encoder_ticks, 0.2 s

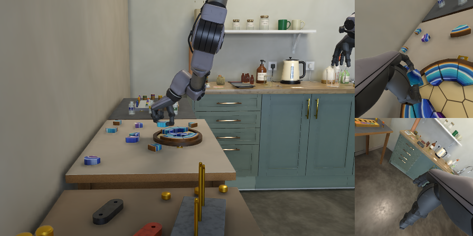R joints -32 43 136 16 -63 34, 344 -358 303, 0 0 -100, 100 0 0, 96, tips 15 -12 123, 26 105 124, 5 106 125, -16 106 122, -40 102 103. L joints -32 17 87 -30 -45 91, 219 462 52, 0 1 -100, -49 -87 -1, 21, tips 15 -22 109, 23 -71 109, 5 -44 63, -12 -42 56, -28 -39 51. Torso joints 742. Base. Camera -1192 473 375, 98 -5 -20, -5 -100 0
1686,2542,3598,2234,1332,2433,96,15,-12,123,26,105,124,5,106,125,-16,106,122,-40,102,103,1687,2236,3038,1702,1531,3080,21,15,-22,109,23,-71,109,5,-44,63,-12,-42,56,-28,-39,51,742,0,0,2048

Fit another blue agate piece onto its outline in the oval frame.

1687,2541,3598,2233,1332,2432,96,15,-12,123,26,105,124,5,106,125,-16,106,122,-40,102,103,1617,2194,3076,1635,1561,3104,5,16,-29,107,22,-63,106,5,-45,63,-12,-42,56,-28,-40,51,742,0,0,2048
